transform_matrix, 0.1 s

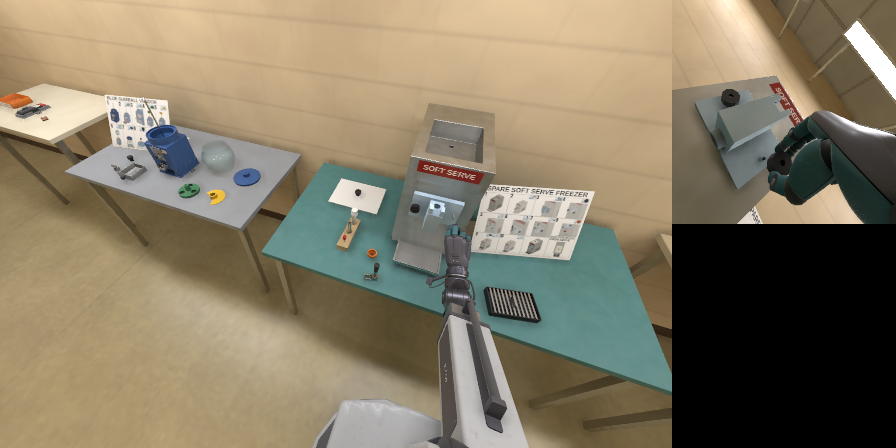R 714 31 267, 98 -9 -18, 20 40 89, 25, tips 15 26 122, 24 65 123, 6 66 123, -8 28 65, -17 31 56. Base. Head 21 48. Camera 27 200 961, 62 24 -75, 36 -93 0
matrix: 0.004 0.199 0.980 0.714 0.911 0.404 -0.086 0.031 -0.413 0.893 -0.179 0.267; gripper: 0.025; thumb: 0.015 0.026 0.122; index: 0.024 0.065 0.123; middle: 0.006 0.066 0.123; ring: -0.008 0.028 0.065; little: -0.017 0.031 0.056
base: 0.000 0.000 0.000
head: 0.370 0.846

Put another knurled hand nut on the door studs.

matrix: -0.006 0.139 0.990 0.735 0.907 0.418 -0.053 0.042 -0.421 0.898 -0.128 0.272; gripper: 0.010; thumb: 0.016 0.047 0.114; index: 0.022 0.055 0.121; middle: 0.005 0.053 0.118; ring: -0.008 0.028 0.064; little: -0.016 0.031 0.057
